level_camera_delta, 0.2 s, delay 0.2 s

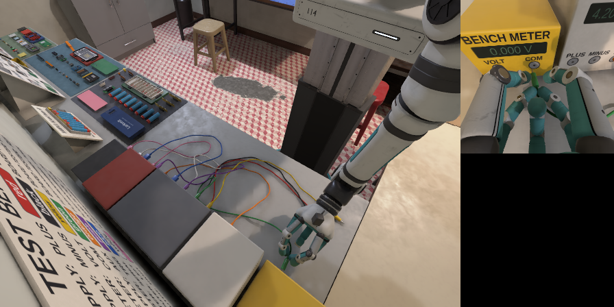R 140 620 126, -62 46 -63, -15 72 68, 23, tips 0 -29 147, 27 -9 146, 5 7 146, 12 -17 93, -8 -3 146. Base. Camera 669, -2 80 60, 100 3 0

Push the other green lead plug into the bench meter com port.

R495498500500500500498t500500500i500500500m498498499r500500500l503501498
